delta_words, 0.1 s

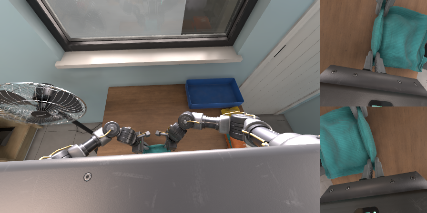R 39 830 174, -23 96 -12, -5 11 99, 8. L -85 831 164, 42 91 -8, 5 -11 -99, 8. Base. Camera 853, 0 88 48, 100 0 0

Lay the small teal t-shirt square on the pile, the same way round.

R right 1 up 7 tipaway 2 close 1 L up 8 near 1 tipaway 2 close 2 B500500500
